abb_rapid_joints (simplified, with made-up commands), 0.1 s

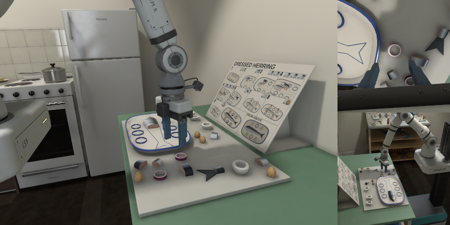R joints -2 41 119 2 20 -18, 518 16 80, 1 1 -100, 32 -95 -1, 61. Torso joints 590. Camera 350 -506 327, 27 92 -29, 95 -29 -4
MoveAbsJ [-1.7,41.0,118.5,1.6,19.9,-18.5], v10, fine, tool0;
g_MoveTo 60.5;
Set_torso [589.8];

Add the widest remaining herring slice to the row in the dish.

MoveAbsJ [4.5,43.2,118.1,0.1,17.8,-10.3], v400, fine, tool0;
